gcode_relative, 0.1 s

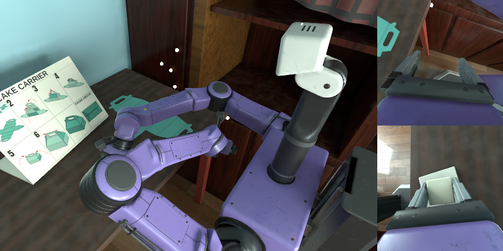R 502 176 838, -8 57 -82, 99 14 0, 59. L 274 -156 883, 9 -70 -71, -99 -12 0, 94. Base. Camera 54 466 1525, 38 -65 -66, -83 -56 7

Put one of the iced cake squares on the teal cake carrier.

T1 G91 G1 X5.7 Y-12.6 Z8.7 A0.0 B0.0 C-0.3 S55.2
